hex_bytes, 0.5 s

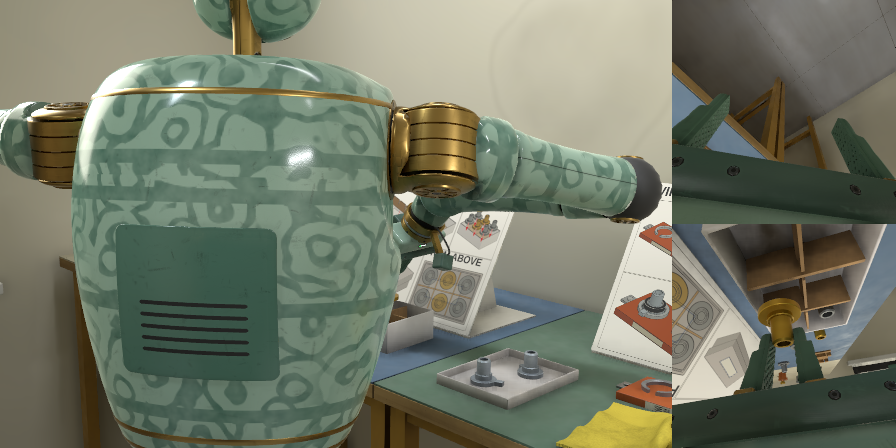R 85 375 1444, -41 79 45, -74 1 -68, 21. L -395 375 1528, 1 100 0, -99 1 16, 110. Base. Camera 471, 0 19 98, 100 0 0

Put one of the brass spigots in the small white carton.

8438258237ED8017ECE49800800800800800800000800800800
